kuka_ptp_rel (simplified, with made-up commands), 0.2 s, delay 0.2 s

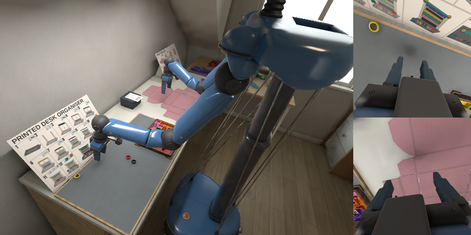R joints 16 23 86 0 -110 -16, 551 -352 139, 0 0 -100, 0 -100 0, 94. L joints 17 21 80 1 -92 -7, 578 360 86, 15 2 -99, 17 -99 0, 42. Torso joints 745. Base. Camera 51 830 869, 24 -75 -61, -91 -39 12

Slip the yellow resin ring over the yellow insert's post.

R: PTP_REL {A1 0.00, A2 0.02, A3 -0.05, A4 0.00, A5 0.02, A6 0.00}
L: PTP_REL {A1 3.37, A2 5.41, A3 -9.42, A4 0.83, A5 4.78, A6 -3.44}
